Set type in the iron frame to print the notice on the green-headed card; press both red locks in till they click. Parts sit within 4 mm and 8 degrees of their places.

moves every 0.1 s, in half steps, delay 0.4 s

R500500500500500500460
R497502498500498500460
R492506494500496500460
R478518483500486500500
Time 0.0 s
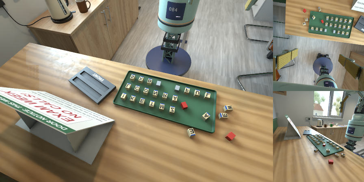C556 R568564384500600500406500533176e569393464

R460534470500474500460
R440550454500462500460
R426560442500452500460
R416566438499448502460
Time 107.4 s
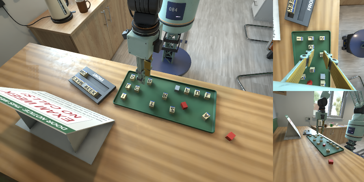C556 R505627357498600500547501588044e526439411

R573512482
R543512491499498494500
R518512495
R504510498
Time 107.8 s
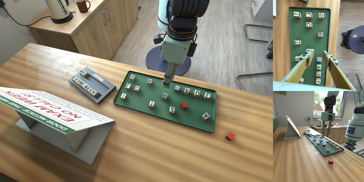C556 R532628351498600501541500591044e545440406

hold
R497504501
hold
hold
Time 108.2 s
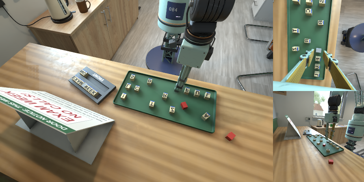C556 R543630349499600500539500592044e552442403

hold
R500508500500498500500
R500516500
R500524500500498500500
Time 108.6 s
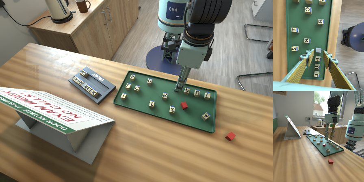C556 R543632349500600500539500592044e551442403

R500526500
R500522500
R500516500
hold
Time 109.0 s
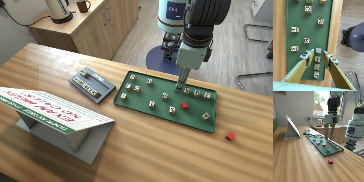C556 R543633349500600500539500592044e551444402

hold
hold
R500500500499500502473
hold
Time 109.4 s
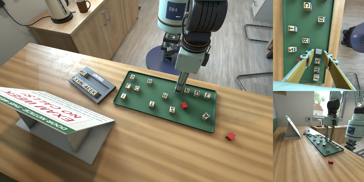C556 R543638349500600500538499592044e550447399

R500500500500500500500
hold
hold
hold
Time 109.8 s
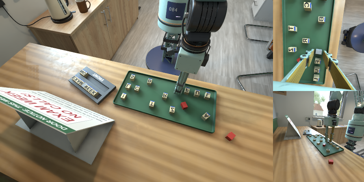C556 R543638349500600500538500592044e551447399

hold
hold
R500492500
R500482500
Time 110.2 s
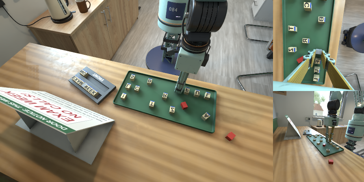C556 R543638349500600500538500592027e551447399

R500470500
R497464501
R482462505
R464462510501502498500
R435468514501504498500
R410478518502506501500
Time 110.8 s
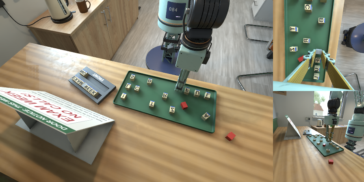C556 R543634349500600499538501592027e551444401

R389488524502508501500
R381496525502510501500
R377500525501510503500
R377502525501508503500
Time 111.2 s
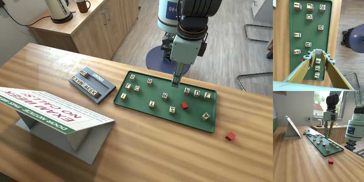C556 R536627350500600499539500592027e546439407

R375500526501508503500
R375500526501510503500
R377500525499510504500
R378502526501508506500
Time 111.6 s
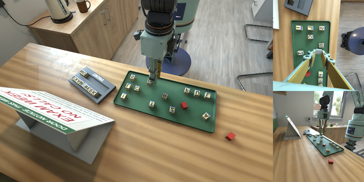C556 R511625355501600500545499589027e529438412

R378502526501508506500
R378502526501510503500
R377502525499510504500
R377502525499508504500
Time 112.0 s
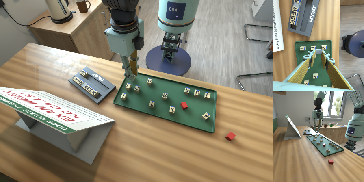C556 R484625361502600500551499586027e511441417

R379506524499508504500
R385510523501508503500
R404512519499506504500
R427512515499506504500
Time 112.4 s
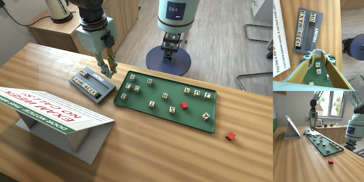C556 R457625366502600500557499582027e495445423

R456510508
R482510502
R497510501
R500506500
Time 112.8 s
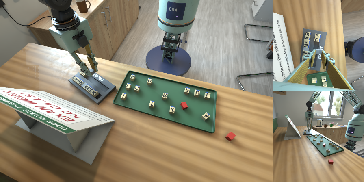C556 R433627371503600500561498579027e481452428

R500506500
hold
hold
hold
